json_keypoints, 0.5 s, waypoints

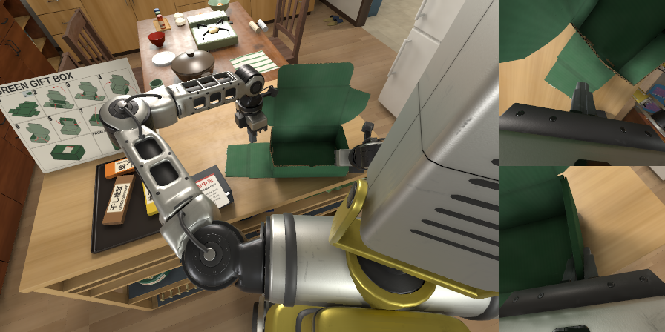R 438 -99 34, 57 3 -82, 5 -100 0, 9. L 456 202 110, 0 0 -100, -86 -51 0, 0. Base. Camera -43 149 662, 58 8 -81, 7 -100 -5
{"right": {"points": [369.5, -102.9, 132.9, 437.2, -84.8, 34.4, 438.8, -113.6, 34.4]}, "left": {"points": [455.5, 202.2, 230.3, 447.2, 196.9, 110.3, 464.4, 207.2, 110.3]}, "base": [0.0, 0.0, 0.000]}

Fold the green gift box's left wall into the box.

{"right": {"points": [369.7, -103.1, 132.1, 437.8, -89.2, 33.7, 438.9, -109.1, 33.7]}, "left": {"points": [452.0, 275.1, 213.6, 448.4, 265.7, 93.6, 456.4, 284.1, 93.6]}}
